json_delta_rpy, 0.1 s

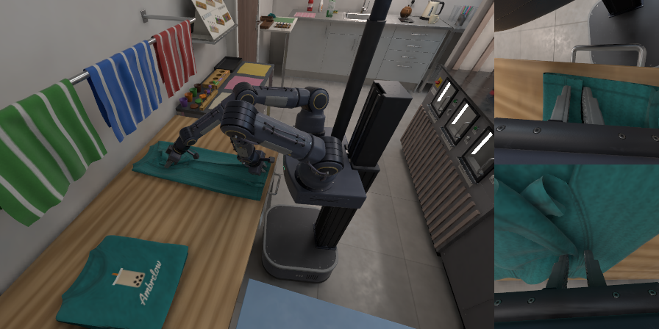R 759 17 848, 61 5 -79, -8 100 0, 22. L 271 -1 846, -35 -45 -82, 15 84 -53, 16. Base. Camera 273 809 1650, 7 -72 -69, -99 -10 0

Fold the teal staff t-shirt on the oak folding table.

{"right": {"position": {"x": -0.1, "y": 4.5, "z": -0.3}}, "left": {"position": {"x": 0.5, "y": 2.9, "z": 0.0}, "rotation": {"roll": 3.0, "pitch": -0.2, "yaw": 0.0}}}
